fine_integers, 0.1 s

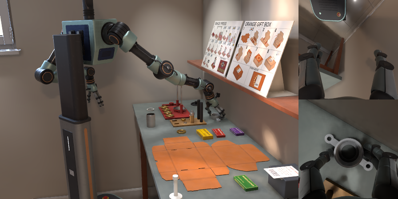R 633 -501 22, 42 -4 -90, -10 -99 0, 76, tips 0 -47 146, 12 46 147, -12 47 146. L 218 250 81, 14 0 -99, 0 100 0, 126, tips 0 75 145, 12 -74 147, -12 -74 147. Base. Camera -1046 -1536 645, 69 68 -25, 69 -72 -4
63261,-50127,2166,30392,-1587,6788,7649,0,-4711,14554,1151,4602,14678,-1152,4694,14644,21839,24956,8116,27,30051,-6,12610,0,7514,14545,1152,-7408,14653,-1152,-7407,14654,0,0,0

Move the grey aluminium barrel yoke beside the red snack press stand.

63143,-50137,2039,30413,-1566,6780,7422,0,-4525,14454,1151,4411,14526,-1151,4394,14548,21842,24943,8109,28,30057,3,12610,0,7515,14544,1152,-7409,14652,-1151,-7409,14653,4,0,2
